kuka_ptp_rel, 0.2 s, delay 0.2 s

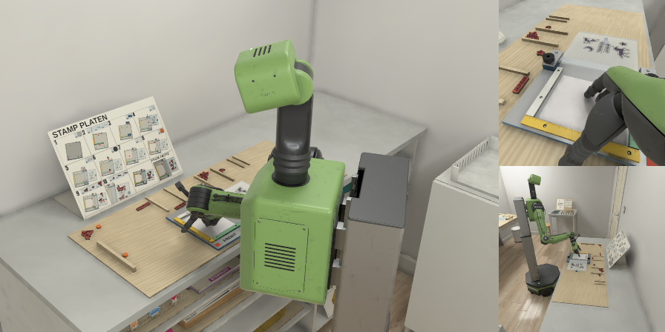R joints -5 41 102 -93 134, 417 -499 33, 47 -15 -87, -47 -88 -10, 68, tips 15 -10 124, 16 103 125, 6 43 74, -10 40 66. Torso joints 720. Base. Camera -107 891 1067, 22 -84 -49, -96 -26 2

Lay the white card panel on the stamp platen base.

PTP_REL {A1 0.32, A2 -0.44, A3 0.20, A4 -0.72, A5 -0.52}
GRIP(67.5)
